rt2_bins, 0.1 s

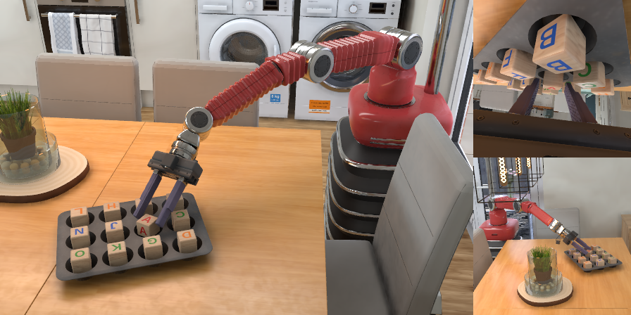R 776 -661 59, 77 -31 -55, 38 92 1, 56. Camera 1772 -320 816, -86 -11 -50, -12 99 -1

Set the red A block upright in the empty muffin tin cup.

0 124 130 136 128 128 128 96
